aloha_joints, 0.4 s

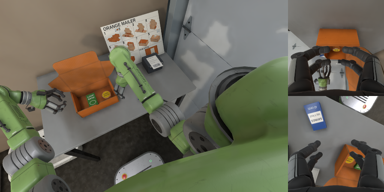R joints -8 -17 82 43 53 -138 -52, 502 -138 921, 1 1 -100, -38 92 0, 79, tips 18 -47 146, 18 47 146, -18 47 146, -18 -48 146. L joints 17 23 36 42 95 -140 -133, 591 193 922, -1 -64 -76, 100 -1 0, 26, tips 18 21 131, 18 -21 130, -18 -21 130, -18 21 130. Torso joints 722. Base. Camera 94 -31 1553, 45 -24 -86, -47 -88 0
[0.297, 0.394, 0.631, 0.726, 1.654, -2.449, -2.314, 0.21, 0.018, 0.021, 0.131, 0.018, -0.021, 0.130, -0.018, -0.021, 0.130, -0.018, 0.021, 0.130, -0.138, -0.291, 1.431, 0.759, 0.924, -2.413, -0.902, 0.62, 0.018, -0.047, 0.146, 0.018, 0.047, 0.146, -0.018, 0.047, 0.146, -0.018, -0.048, 0.146, 0.722, 0.000, 0.000, 0.000]

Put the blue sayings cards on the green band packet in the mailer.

[0.297, 0.392, 0.643, 0.724, 1.662, -2.459, -2.301, 0.21, 0.019, 0.021, 0.130, 0.018, -0.022, 0.130, -0.018, -0.021, 0.130, -0.018, 0.021, 0.130, 0.100, -0.507, 1.478, 0.974, 1.002, -2.521, -1.240, 0.63, 0.018, -0.048, 0.146, 0.018, 0.048, 0.146, -0.018, 0.048, 0.146, -0.018, -0.048, 0.146, 0.718, 0.000, 0.000, 0.000]
